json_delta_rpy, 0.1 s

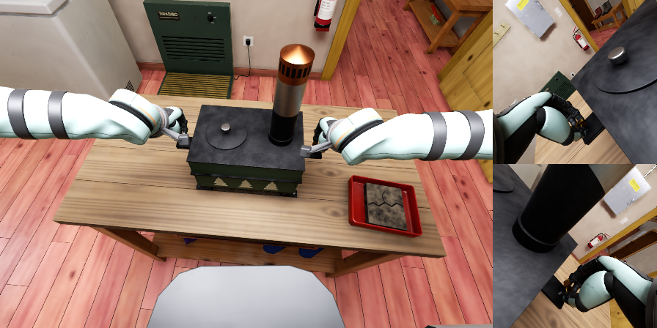R 446 -182 150, 7 -2 -100, 99 -10 7, 7, tips 13 28 104, 21 48 106, 6 45 105. L 477 159 151, 3 -2 -100, -99 10 -3, 7, tips 13 -30 104, 20 -49 105, 5 -51 105. Base. Camera 116 -1 603, 52 -1 -85, -1 -100 0

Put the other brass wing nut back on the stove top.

{"right": {"position": {"x": 0.0, "y": -0.2, "z": -2.4}, "grip": 0.00}, "left": {"position": {"x": 0.1, "y": 0.0, "z": -2.5}, "grip": 0.00}}
